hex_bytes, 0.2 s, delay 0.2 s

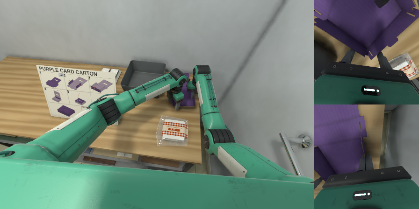R 236 683 560, -1 100 0, 100 1 -2, 1. L 99 666 488, 0 100 -4, 48 -3 -88, 70. Base. Camera 697, 0 81 59, 100 0 0

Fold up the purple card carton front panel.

7FF7FC7FE800800800FFC84682A8628008008005D1800800800
